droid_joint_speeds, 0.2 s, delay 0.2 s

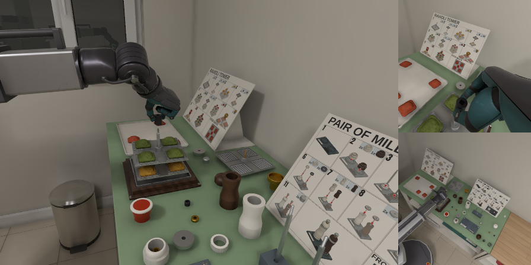R joints -12 95 114 36 -68 -17, 665 273 202, -25 37 -89, 84 54 -1, 2, tips 16 30 122, 16 62 122, 7 33 70, -8 29 64, -17 31 57. Torso joints 688. Base. Camera 744 -415 452, 6 92 -40, 100 -4 4

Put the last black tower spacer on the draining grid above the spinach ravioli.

[0.00, 0.00, 0.000, 0.00, 0.00, 0.00, 1.00, 0.000, 0.000, 0.000, 0.000, 0.000, 0.000, 0.000, 0.000, 0.000, 0.000, 0.000, 0.000, 0.000, 0.000, 0.000, 0.000, 0.000, 0.000, 0.00]
